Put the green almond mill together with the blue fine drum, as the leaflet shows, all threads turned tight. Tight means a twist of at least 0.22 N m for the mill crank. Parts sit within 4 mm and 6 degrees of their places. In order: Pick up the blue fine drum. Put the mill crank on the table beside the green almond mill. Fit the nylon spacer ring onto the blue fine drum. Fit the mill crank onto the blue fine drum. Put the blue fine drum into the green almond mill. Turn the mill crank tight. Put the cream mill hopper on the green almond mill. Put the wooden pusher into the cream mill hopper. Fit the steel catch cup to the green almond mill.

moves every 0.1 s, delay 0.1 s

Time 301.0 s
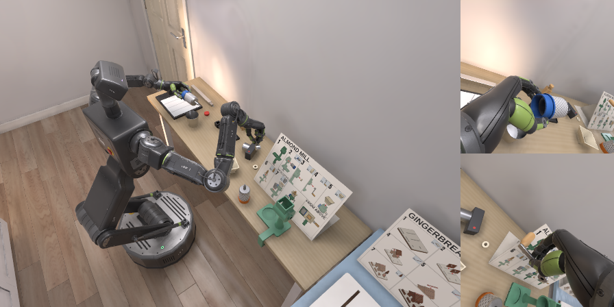C548 R531722460517594471587500550000t518541624i520556626m503552624r490543556l478542551e489714394 L438734568566537434429500429045t516485624i524423625m506426625r490457556l478458551e316724583

B483434483
Ri493488495m503486492 B483433483
Rt501531485i493493497m503484491 B484435483
B484436483
Rt504530485i496489495 B485438483
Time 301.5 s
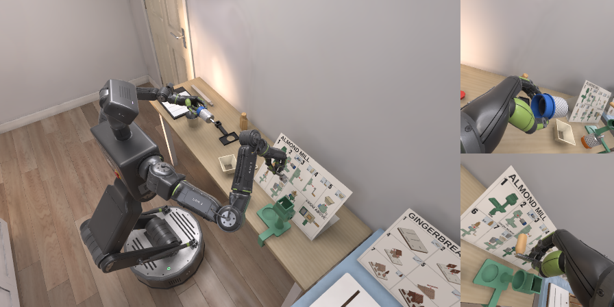C548 R548722417515594470590500544000t511539624i524552625m505556625r490543556l478542551e501714354 L462734531561538430425500434045t516485624i524423625m506426625r490457556l478458551e342724554

Rt506529486i497486494 B485441484
B486444485
B487448487
B488454488
Rt506530486i497485493 B490459489
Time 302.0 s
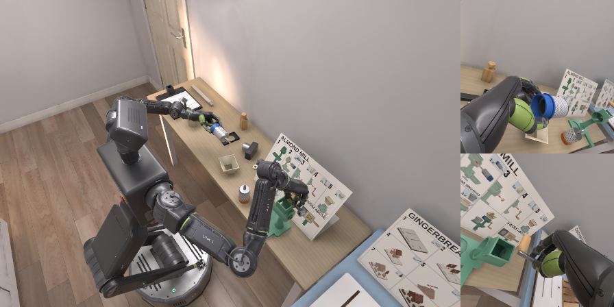C548 R561722379513594470592500539000t511539624i523554626m501555625r490543556l478542551e510715321 L481734498557538427421500438045t516485624i524423625m506426625r490457556l478458551e361724529

B492465490
B493470492
B494477494
B496484496
R498498501i498484492 B498491497
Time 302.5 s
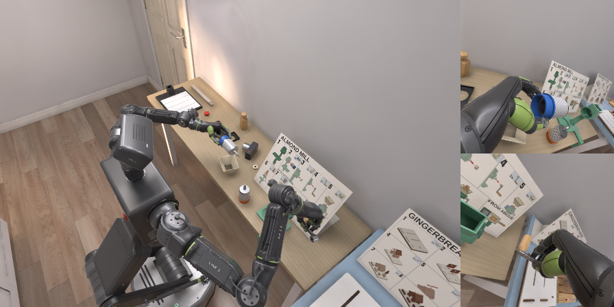C548 R566722359512594469593500536000t510539624i521554625m501554625r490543556l478542551e514715304 L491734480555538425419500441045t516485624i524423625m506426625r490457556l478458551e371724517

hold
hold
hold
hold
hold
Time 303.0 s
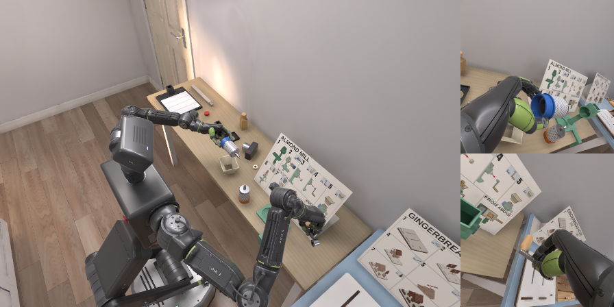C548 R567722358512594469593500536000t510539624i517554625m501554624r490543556l478542551e514715303 L491734479555538425419500441045t516485624i524423625m506426625r490457556l478458551e371724516

Ri503482493
hold
hold
hold
hold
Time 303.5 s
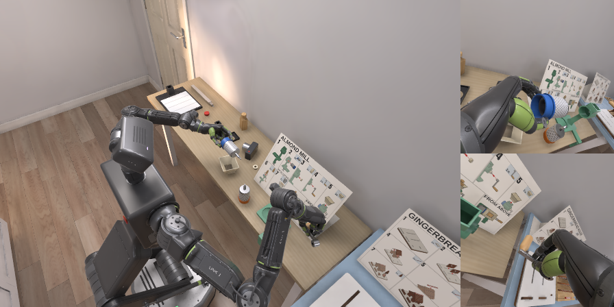C548 R567722357512594469594500535000t511539624i517554626m501553624r490543556l478542551e514715303 L492734479555538425419500441045t516485624i524423625m506426625r490457556l478458551e372724516

R499504499500498501500 Lt502467491i497519496
R498511499501496502500
R499524498502492504500
R499535498502487506500
R499543497502484507500
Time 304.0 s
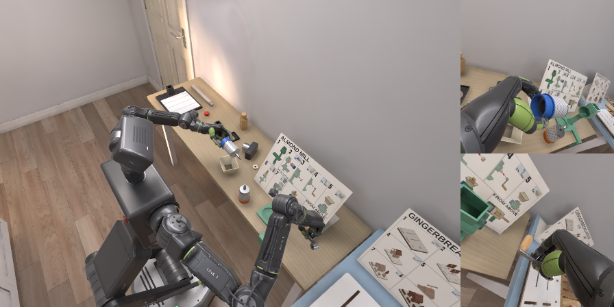C548 R567733357510596472588505547000t511539624i517554626m501553624r490543556l478542551e509714297 L491734479555538425419500441045t515485624i523423625m506426625r490457556l478458551e371724516

R499546497503484506500
R498546497505484505500
R498544498506485504500
R499542498506487501500
R499541497507488499500t505530486i502481491m504486492
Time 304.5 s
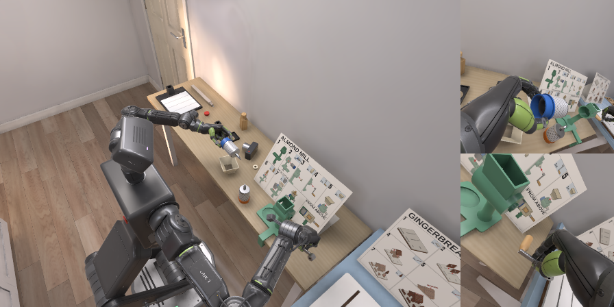C548 R567757357508598482572507570000t511539624i517554626m501553624r490543556l478542551e500707288 L491734479555538425419500441045t515485624i523423625m506426625r490457556l478458551e372724516

R498536497506490499500
R498530498505492498500
R499521499504494498500i498485493
R499514499503497499500
R499507499502498499500
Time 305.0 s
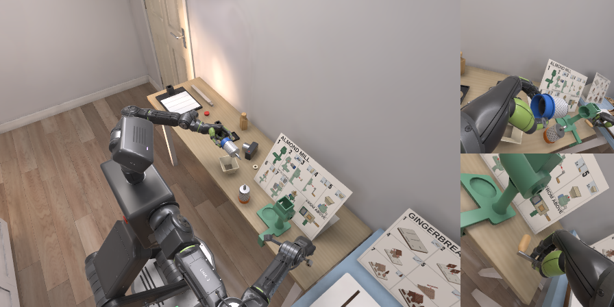C548 R567772356512599492562499579000t511539624i520553625m502554624r490543556l478542551e498705286 L492734479555538425419500441045t515485624i523423625m506426625r490457556l478458551e372724516

R499502500
hold
hold
R499500500501503500500
R499501501503506501500
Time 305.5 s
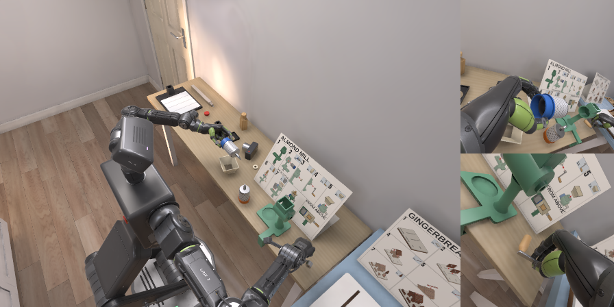C548 R567774356513599493562497578000t510539624i519553625m502554624r490543556l478542551e497705286 L492734479555538425419500441045t515485624i523423625m506426625r490457556l478458551e372724516

R499502501506511502500
R499504501509516502500
R499508501509517501500
R500511501508515501500
R499515501505509501500 Lt501467491
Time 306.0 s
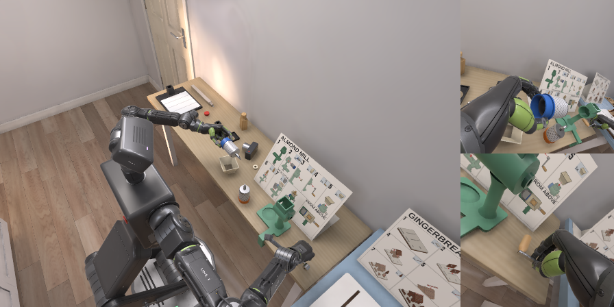C548 R567778357509599504580490559000t510539624i519553625m502554624r490543556l478542551e497705286 L491734479555538425419500441045t515485624i523423625m506426625r490457556l478458551e372724516

R499517500502505501500
R499515501501502500500
R499511501
R499505500
R499502500 Lt505467491i499518496
